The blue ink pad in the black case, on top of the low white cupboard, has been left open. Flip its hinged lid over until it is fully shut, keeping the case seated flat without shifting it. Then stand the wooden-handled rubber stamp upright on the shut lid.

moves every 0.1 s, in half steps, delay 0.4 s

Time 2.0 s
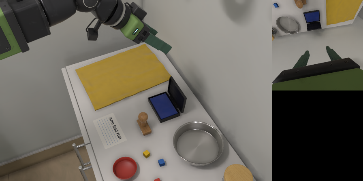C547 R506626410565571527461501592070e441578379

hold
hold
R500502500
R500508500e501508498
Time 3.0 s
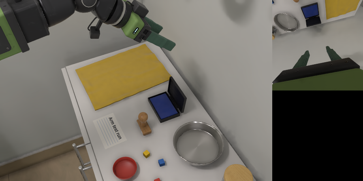C547 R507626410568569526464500593070e441580380

R500566500e506554502
R500562500e503554499
R500560500e501554498
R500562500e502554501
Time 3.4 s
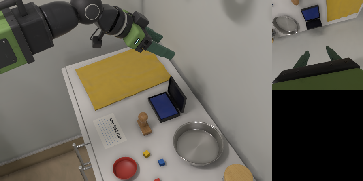C547 R507635410567570526464500593070e441590380

R500560500e502554501
R500562500e502554501
R500560500e500554500
R500560500e502554501
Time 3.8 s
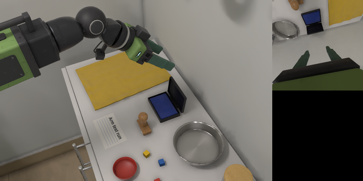C547 R507646410566570526464500593070e441600380

R500562500e502554501
R500560500e502554501
R500562500e502554501
R500558500e500554500
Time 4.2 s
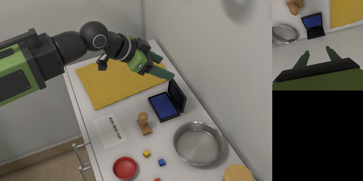C547 R507656410566570526464500593070e441610380

R500550500e497554497
R502536501e495544496
R500520500e496526499
R500508500
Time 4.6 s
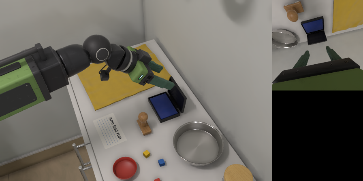C547 R507667410567570526464500593070e441620380

hold
hold
R515506507499500504500
R531512516498500506500
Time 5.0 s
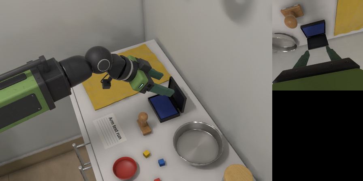C547 R507672410568569526464500593070e441625379

R559516527497500510500
R575520535496500511500
R579522534496500513500
R570526531493500515500
R544532518492500518500
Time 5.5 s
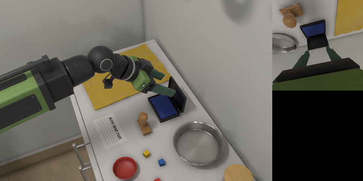C547 R511673411566571525464500593070e447625382

R520536509491500522500
R498530499493500521500
R485520495495500515500
R478510491
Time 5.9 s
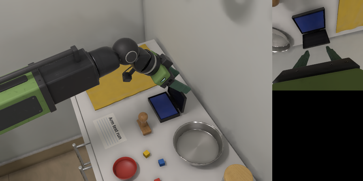C547 R524677417560577523464500593070e463625390

R476502490
R476498490500500500500
R477496493501500498500
R477496493501500496500
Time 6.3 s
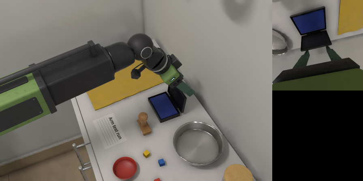C547 R523682417551584520464500593070e467626391

R475496492
R474500490
R474504490499500502500
R472508489498500506500
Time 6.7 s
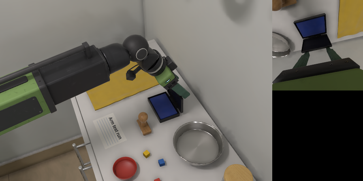C547 R519681415551584520464500593070e463625389

R470510488498500508500
R468514488494500511500
R466518487493500515500
R466528487490500524500
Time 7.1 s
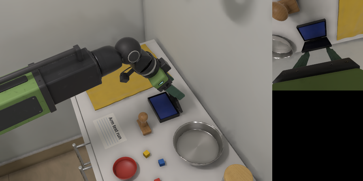C547 R514682413551584520464500593070e458626388

R464534486487500534500
R468536483485500539500
R469534478484500543500
R469528465485500539500
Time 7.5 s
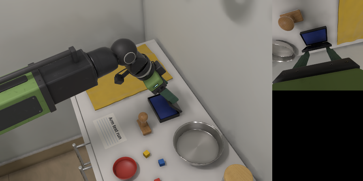C547 R509684411546587517464500593070e457626387

R470520450487500534500
R472510445491500522500
R475504446
R482500458
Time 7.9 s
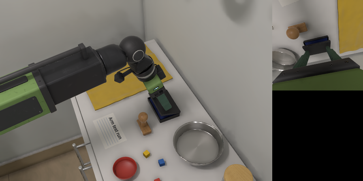C547 R503690408524597509464500593070e466625389

R487500469499500502500
R493500483
hold
hold
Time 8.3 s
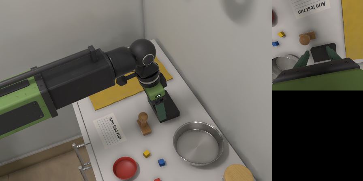C547 R499692399512599505464500593070e468625384

hold
R490500493
R478500484
R466500474
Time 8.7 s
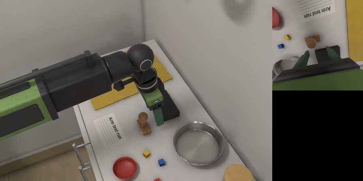C547 R497692396512599505464500593070e467625382

R459500472501500498500
R462500475
R469500484
R484500491
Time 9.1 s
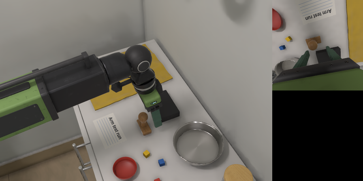C547 R494692394512599505464500593070e464625380

hold
R498500499
hold
hold
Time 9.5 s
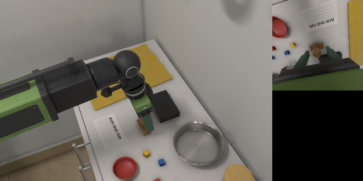C547 R489692390513599505464500593070e458625376

R500500500500500500460
R500500500500500500460
R500500500500500500460
R500500500500500500460
R500500500500500500460
hold
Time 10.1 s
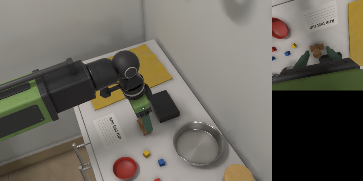C547 R488692390513599505464500593055e457625376

hold
hold
R500496500
R500482500e500482500
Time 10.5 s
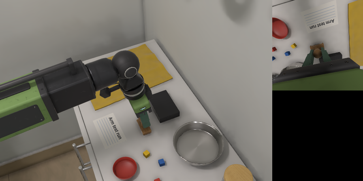C547 R488692390513599505464500593030e457625376

R500464500e500464500
R500452500e500452500
R500454500e500454500
R500468500e500468500
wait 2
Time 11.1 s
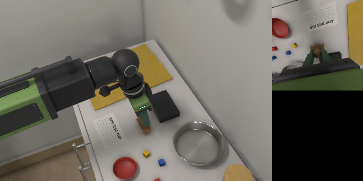C547 R488688390513599505464500593030e457621376

hold
R510500514
R524500529
R544500552
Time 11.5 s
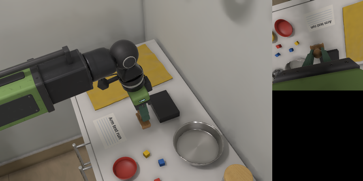C547 R488683390513599505464500593030e457616376

R560500570
R565500578
R564500575
R553500559
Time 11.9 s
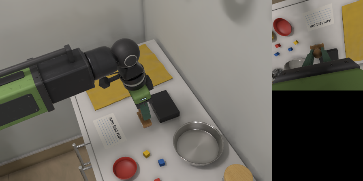C547 R491683393512599505464500593030e461617380

R537498543
R519498525
R509500511
hold
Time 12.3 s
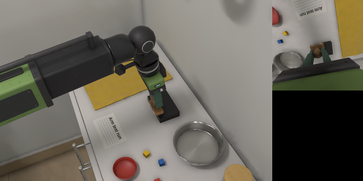C547 R502683406512599504464500593030e473617392

hold
hold
hold
hold
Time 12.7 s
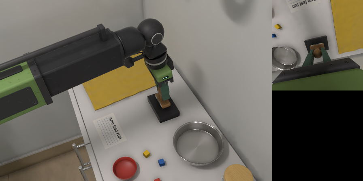C547 R505683410513599505464500593030e475617395

R500502500
R500504500
R500506500
R500508500
R500510500
R500512500
R500512500
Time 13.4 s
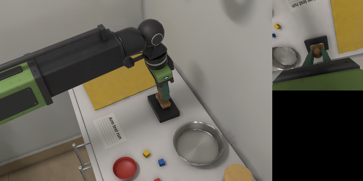C547 R505683410513599505464500593030e475617395

R500510500
R500508500
R500500500e500498500
hold
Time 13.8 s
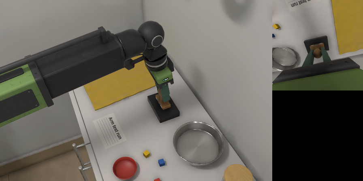C547 R505685410513599505464500593030e475619395

hold
hold
hold
hold
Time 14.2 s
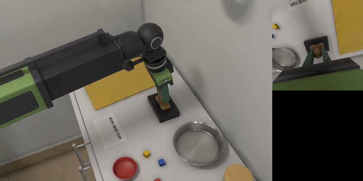C547 R505686410513599505464500593030e475619395

hold
hold
hold
R500500500500500500535
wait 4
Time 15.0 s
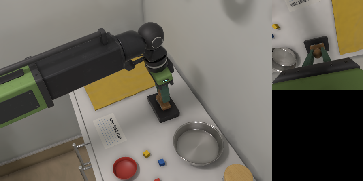C547 R505686410513599505464500593032e475619394

hold
hold
hold
R500496500
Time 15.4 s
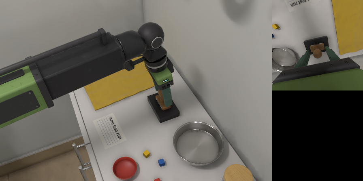C547 R505686410513599505464500593065e475619394

R500484500e500484500
R500466500e500466500
R500448500e498454499
R500434500e496446499
R500430500e496444499
R500432500e496444499
R502432501e500446500
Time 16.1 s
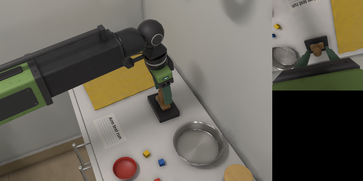C547 R505681410513599505464500593065e475615394

R502438501e502446501
R500450500e506450502
R500468500e504468501
hold
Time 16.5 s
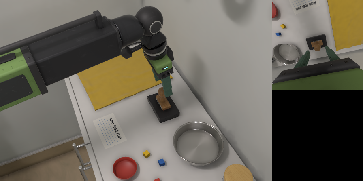C547 R505670410513599505464500593065e475605394

hold
hold
hold
hold
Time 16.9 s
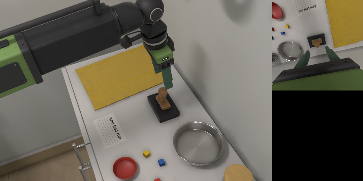C547 R505664410513599505464500593065e475598394

hold
hold
hold
hold
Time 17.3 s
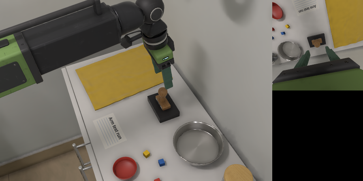C547 R505664410513599505464500593065e475598394

hold
hold
hold
hold
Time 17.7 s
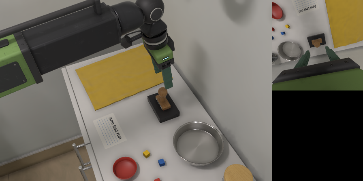C547 R505664410513599505464500593065e475598394

done
